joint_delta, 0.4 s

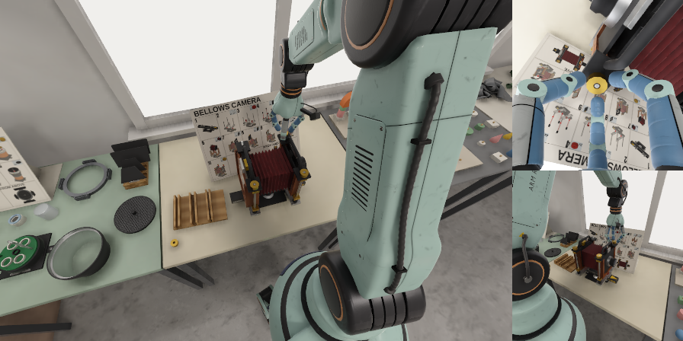R joints 18 19 107 2 49 -101, 442 -140 261, 1 0 -100, 14 99 0, 31, tips 0 -24 146, 20 12 147, -20 12 147. Torso joints 310. Base. Camera 33 177 771, 50 -26 -83, -46 -89 0

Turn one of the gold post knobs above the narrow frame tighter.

R500504503500493500501t500500500i500500500m500500500 B500500500
